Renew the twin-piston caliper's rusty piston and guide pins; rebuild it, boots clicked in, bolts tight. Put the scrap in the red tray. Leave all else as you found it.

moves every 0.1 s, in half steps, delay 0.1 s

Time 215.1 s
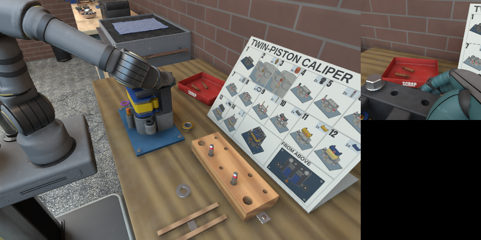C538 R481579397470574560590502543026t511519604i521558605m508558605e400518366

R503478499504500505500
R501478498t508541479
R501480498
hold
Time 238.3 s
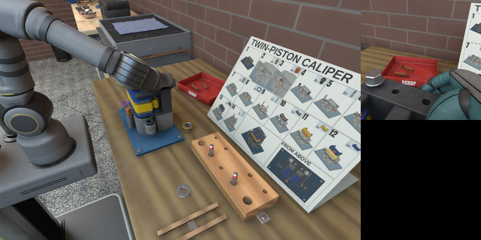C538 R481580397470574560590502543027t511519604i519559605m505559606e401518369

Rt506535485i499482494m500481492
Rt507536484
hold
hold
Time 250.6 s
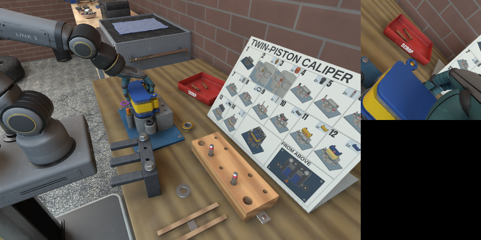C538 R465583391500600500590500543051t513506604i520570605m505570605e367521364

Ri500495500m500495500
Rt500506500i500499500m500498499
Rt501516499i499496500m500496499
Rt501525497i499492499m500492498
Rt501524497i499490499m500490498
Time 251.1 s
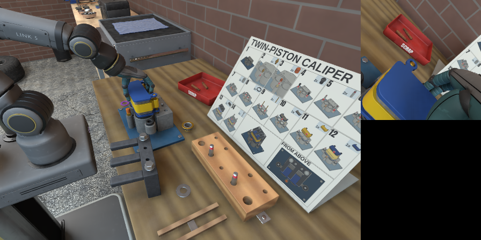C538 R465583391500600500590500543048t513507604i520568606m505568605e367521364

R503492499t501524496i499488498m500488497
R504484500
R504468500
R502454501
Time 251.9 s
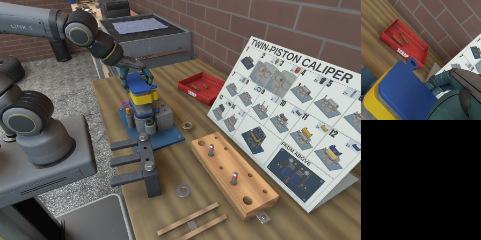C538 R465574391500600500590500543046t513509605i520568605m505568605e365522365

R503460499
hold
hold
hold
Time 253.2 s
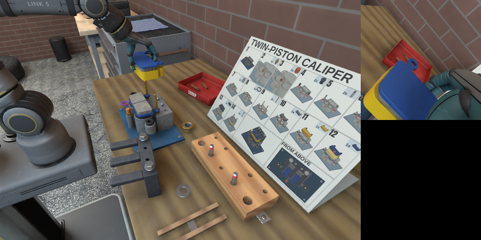C538 R469564412498600499585502553046t513509605i520568605m505568605e377518368

R526556622504480502500
R525584612504482502500
R524606605503482504500
R522616600501484503500
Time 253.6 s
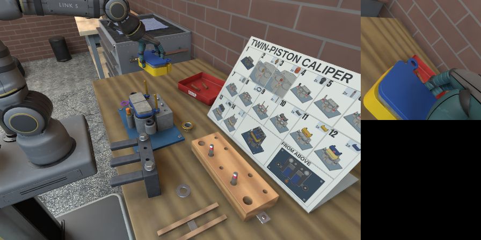C538 R473575430496600500579503562046t513509605i520568605m505568605e390517372

R520618592502484501500
R515616578502488501500
R510612557503490499500
R508604536
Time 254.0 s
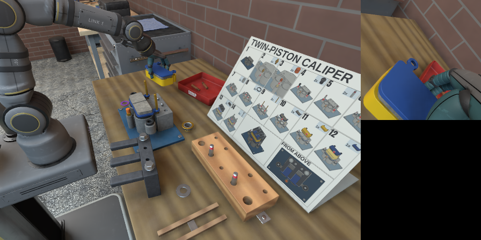C538 R476593443495600500574504567046t513509605i520568605m505568605e403519377

R504592518
R502576505500498500500
R500554500
R501536498
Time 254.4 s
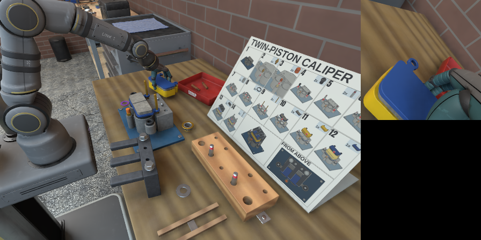C538 R476606446495600500573503568046t513509605i520568605m505568605e409521380

R501518498
R501508498
hold
hold
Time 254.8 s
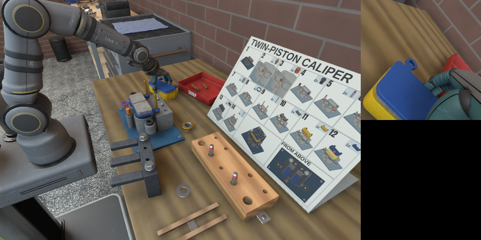C538 R476608446496600500573503569046t513508605i520567605m505567605e410521381

hold
R501502498t501512499i500494499m500494499
Rt500501500i500500501m500500501
Rt500499500i500501500m500501500
R500500500t500499500i500502500m500502500
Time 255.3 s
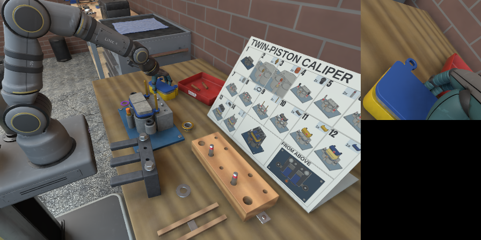C538 R476609446496600500573503569051t513506605i520569605m505570605e410521381

Rt500498500i500502500m500502500
Rt500498500i500503500m500503500
Rt500493500i500508500m500508500
Rt500494500i500508500m500508500
hold
Rt500499500
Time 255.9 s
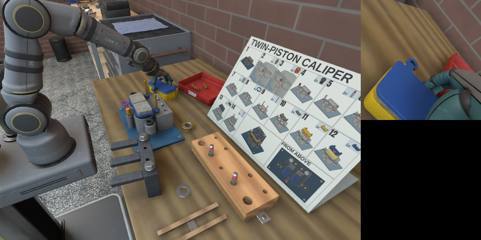C538 R476609446495600500573503569064t513500605i520577606m505577606e410522381

R501488498
R501470498
R500442496
R499416493500502500500
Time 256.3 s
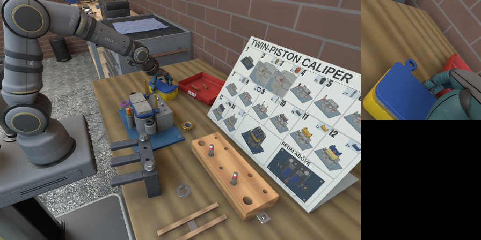C538 R476606446496600500573503569066t513500605i520578606m505578606e409521380

R496398478500504500500
R491392452498508499500
R485394422499512497500
R479400398499516497500
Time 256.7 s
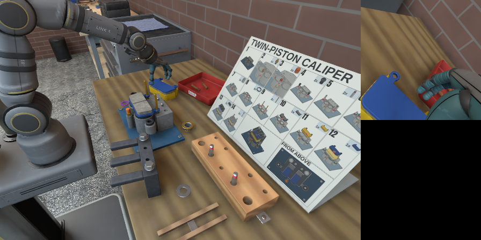C538 R476592442496600500574503567066t513500605i520578606m505578606e400518376

R477408384499518497500
R475412376498520499500
R476418374498520499500
R476426374498520499500e406512477
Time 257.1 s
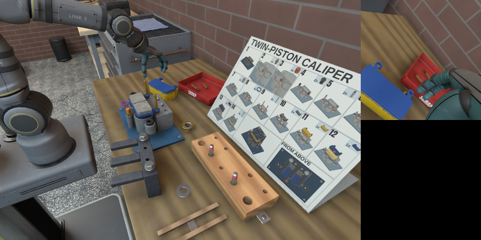C538 R472578425498600500580502560066t513500605i520578606m505578606e384517370

R475444372499520497500
R473468366499522497500
R473494371499522497500
R476516381498520499500
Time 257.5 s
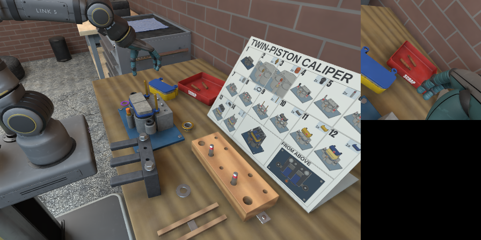C538 R468570406499600500586500551066t513500605i520578606m505578606e371520367

R481536407498516499500
R489554440
R494568468
R499578488
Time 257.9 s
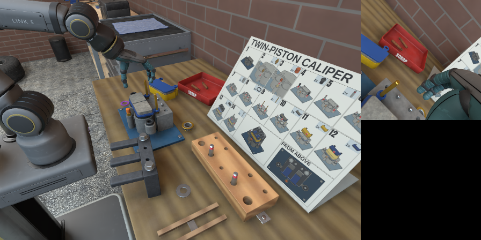C538 R465575392500600500590500544066t513500605i520578606m505578606e366522366

R502576496
R501570498
R501554498
R500534500
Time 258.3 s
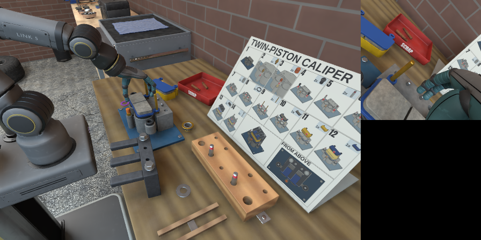C538 R465586391500600500590500543066t513500605i520578606m505578606e367521365

hold
R502506501
hold
hold
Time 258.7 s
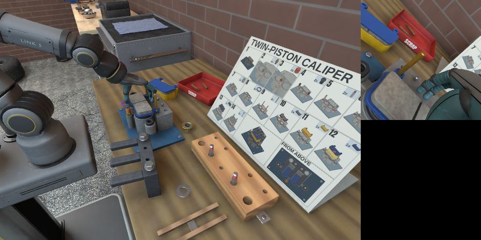C538 R465589391500600500590500543066t513500605i520578606m505578606e368521365

R503500499
hold
hold
R504500497
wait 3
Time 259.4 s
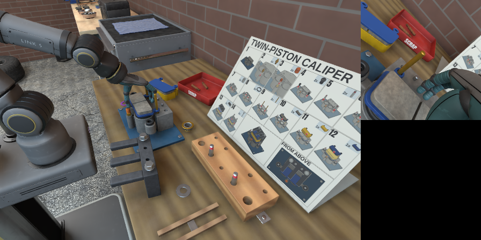C538 R465589391500600500590500543066t513500605i520578606m505578606e368521365

hold
Rt500504500i500496500m500495500
hold
Rt500504500
Rt500504500i500496500m500495500
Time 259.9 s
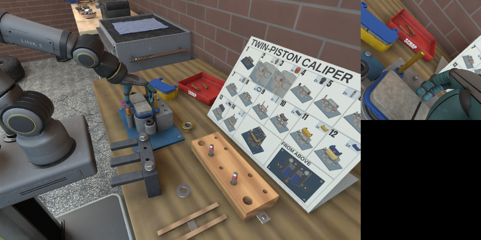C538 R465589391500600500590500543058t513503605i520575606m505574606e368521365

Rt500504500m500495500
Rt500504500i500497500m500495500
Rt500504500i500496500m500495500
Rt500504500i500496500m500495500
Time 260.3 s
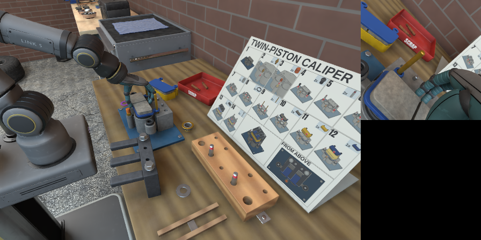C538 R465589391500600500590500543050t513507605i520571606m505569606e368521365

Rt500504500i500496500m500495500
Rt500504500i500496500m500494500
Rt500499500i500495500m500494500
R502500501i500495500m500499500
Ri500495500m500500499
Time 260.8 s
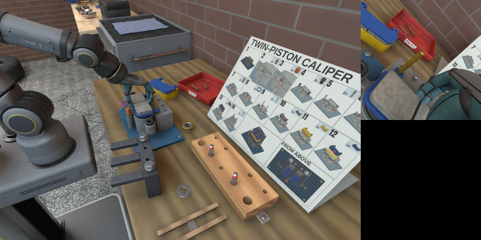C538 R465589391500600500590500543044t513509605i520566606m505565606e368521365

Rt500503500i500499500m500497499
Rt500510499i500496499m500494498
Rt501516498i499493498m500491498
R501496498t501517497i499491498m500490497
R501490498t501517498i499491499m500489498
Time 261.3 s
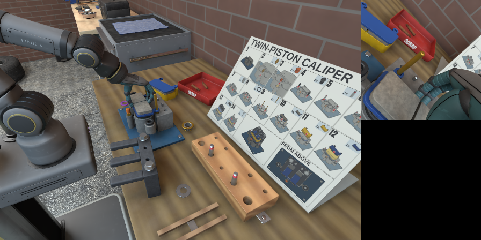C538 R465589391500600500590500543041t513510604i520564605m506564605e368521365

R501478498i499491499
R502462501m499489497
R502448501
R502440501
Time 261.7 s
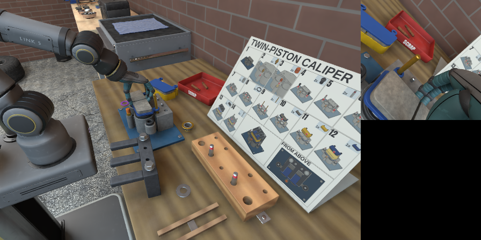C538 R465585391500600500590500543041t513510605i520563606m505564606e367521365

R503438499
R501436498
R500438500
R500442500
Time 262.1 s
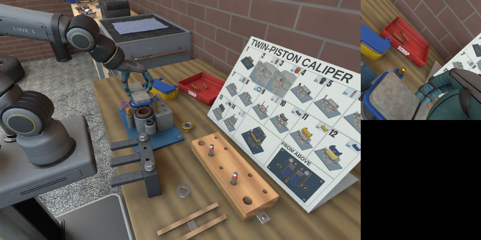C538 R465576391500600500590500543041t513510605i520563606m505563606e366522366

R502454501
R503470499
hold
hold
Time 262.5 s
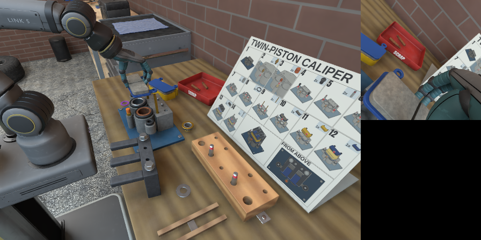C538 R465571391500600500590500543041t513510605i520563606m505563606e365522366

hold
hold
R495492513500496500500
R488486527500492500500
R476476555502486501500
